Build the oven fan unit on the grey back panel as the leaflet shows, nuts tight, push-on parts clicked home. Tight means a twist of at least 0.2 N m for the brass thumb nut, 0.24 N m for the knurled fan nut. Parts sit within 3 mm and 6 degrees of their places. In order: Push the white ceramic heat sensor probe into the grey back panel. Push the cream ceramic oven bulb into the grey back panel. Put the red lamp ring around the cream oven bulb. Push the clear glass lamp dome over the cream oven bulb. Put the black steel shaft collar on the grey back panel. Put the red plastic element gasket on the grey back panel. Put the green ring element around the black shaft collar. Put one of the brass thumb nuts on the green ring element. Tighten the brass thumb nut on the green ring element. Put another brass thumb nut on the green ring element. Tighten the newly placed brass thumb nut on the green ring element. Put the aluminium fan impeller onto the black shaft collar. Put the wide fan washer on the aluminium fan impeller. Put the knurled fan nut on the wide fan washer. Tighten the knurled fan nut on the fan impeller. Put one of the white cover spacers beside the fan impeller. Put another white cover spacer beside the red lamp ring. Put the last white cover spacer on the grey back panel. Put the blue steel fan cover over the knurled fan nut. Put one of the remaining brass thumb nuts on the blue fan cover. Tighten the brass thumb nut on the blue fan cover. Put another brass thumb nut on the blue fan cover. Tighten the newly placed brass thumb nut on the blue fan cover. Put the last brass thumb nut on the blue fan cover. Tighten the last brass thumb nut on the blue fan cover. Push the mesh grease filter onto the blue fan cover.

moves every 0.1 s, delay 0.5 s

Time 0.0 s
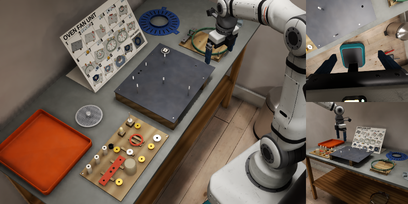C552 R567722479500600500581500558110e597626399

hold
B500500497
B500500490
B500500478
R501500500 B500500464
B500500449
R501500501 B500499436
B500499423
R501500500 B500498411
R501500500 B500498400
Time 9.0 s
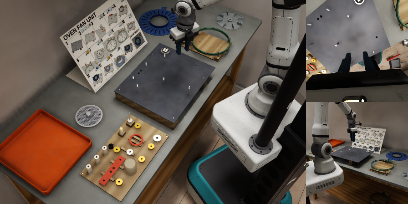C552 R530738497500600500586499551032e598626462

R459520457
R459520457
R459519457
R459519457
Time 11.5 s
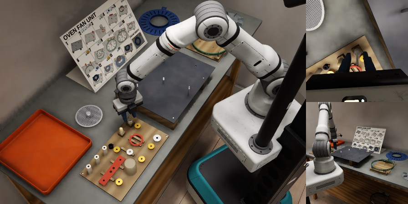C552 R478779443500600500586500551032e544656447

hold
hold
hold
hold
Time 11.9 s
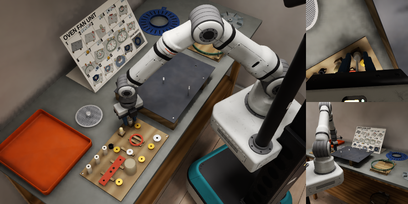C552 R478783443500600500586500551032e543657447

hold
hold
hold
R500491500
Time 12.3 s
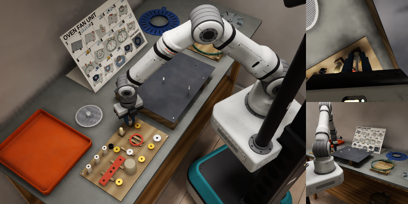C552 R478783443500600500586500551019e543657448

R501481501
R505468505
R511462510
R519459519
R527462528
R533469535
R537476538
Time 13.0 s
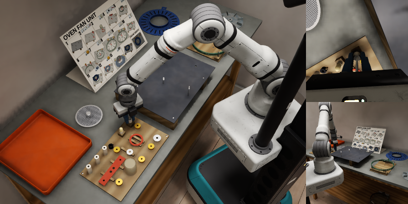C552 R478778443500600500586500551018e547654448

R539483539
R540488540
R541492541
R541495542
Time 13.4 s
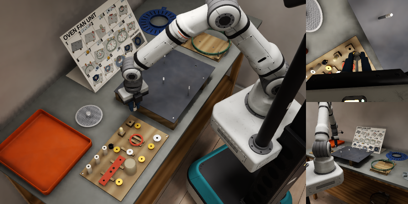C552 R488761453499600500586501551018e560642453

R542497542
R542500542
R541502542
R541503542
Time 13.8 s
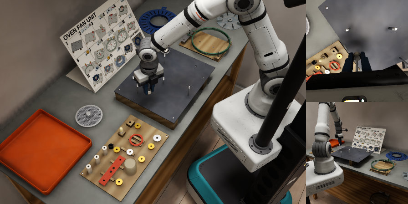C552 R502756467499600499586501551018e573634459

R541505542
R541507542
R540509542
R539510541
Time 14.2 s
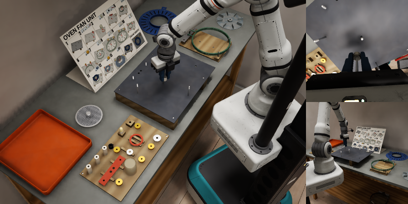C552 R519755483499600499586501551018e584630464

R536511537
R531512532
R523511524
R516509517
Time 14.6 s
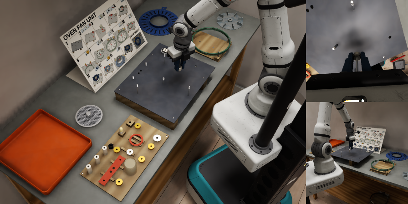C552 R536757499499600499586501551018e590629469

R508505509
hold
hold
hold
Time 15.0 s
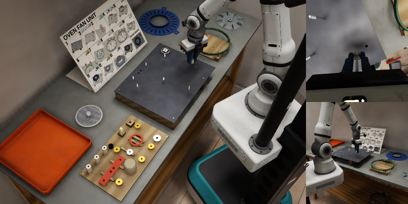C552 R551762514499600499586501551018e593630476

R501505499
R502510499
R502512499
R501510499
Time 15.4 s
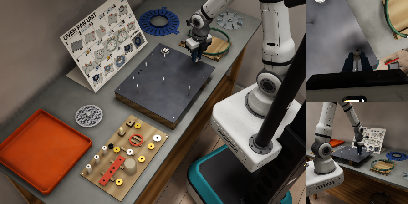C552 R553764516500600500586500551018e593630477

R501508499
R500505500
R500504500
R500504500
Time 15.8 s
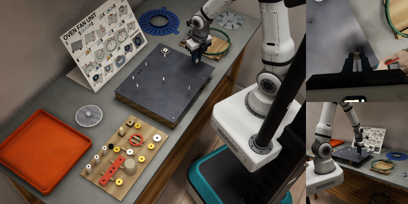C552 R553766516500600500586500551018e591631479

R500505500
R500506500
R500506500
R500507500
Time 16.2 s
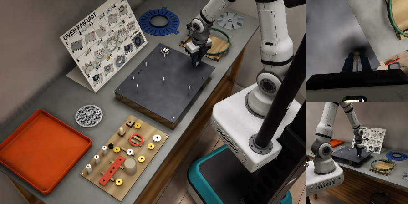C552 R554769516500600500586500551018e590632481

R500507500
R500508500
R500510500
R500510500
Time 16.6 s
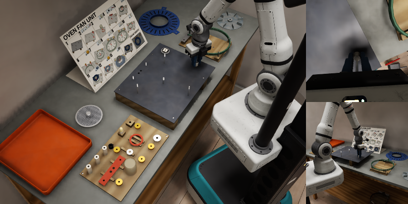C552 R554771516500600500586500551018e588633482

hold
R500508500
hold
hold
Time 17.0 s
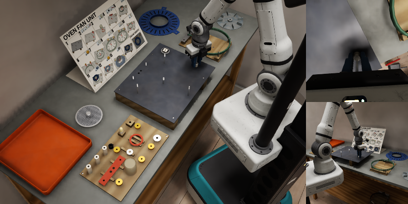C552 R554772516500600500586500551018e587633483

R500503500
R500499500
R500498500
hold
hold
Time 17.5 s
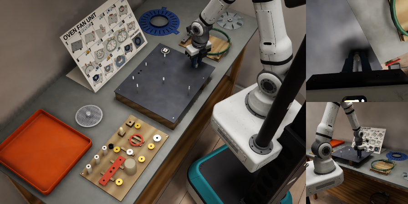C552 R554773516500600500586500551018e587634483

R500498500500500500512
hold
hold
hold
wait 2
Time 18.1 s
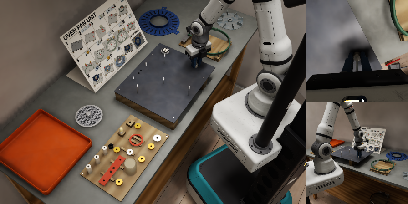C552 R554773516500600500586500551020e588633483

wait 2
R500489500
R500477500
R500463500
R499457498500500500497
R492455492
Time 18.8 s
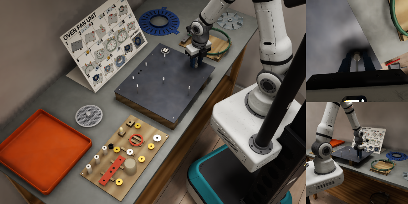C552 R554772516500600500586500551030e588633483

R485458484
R475466473500497499500
R467477465500495500500
R461488459500494500500
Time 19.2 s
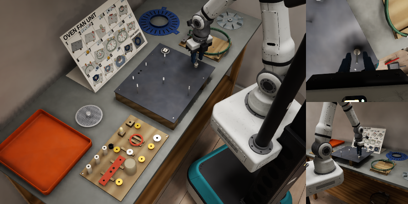C552 R553760516500600500586500551030e596628474

R460497458499494500500
R459503457499493500500
R459507457499493500500
R459510457499493500500
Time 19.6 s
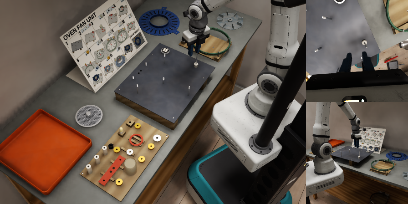C552 R544745506500600501584500554027e601626465

R460513458499494501500
R460515458499494501500
R460515458500494501500
R460517458500493500500
